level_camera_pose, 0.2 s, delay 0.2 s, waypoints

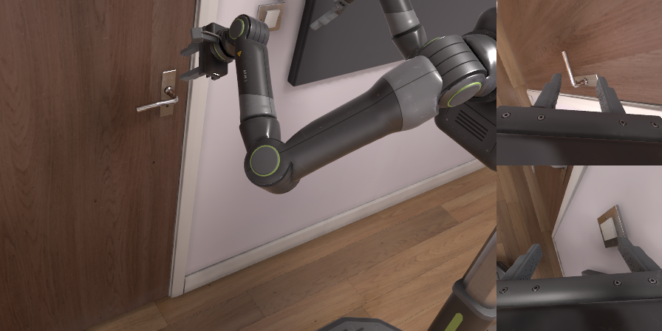R 253 629 1356, -61 79 8, -32 -34 88, 110. L -40 700 1120, -60 69 40, -9 -56 82, 50. Camera 1909, 10 66 75, 99 -15 0
R563657589439579508468466588110 L490675530440569540491444582050

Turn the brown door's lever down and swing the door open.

L486674535443573537477442578050
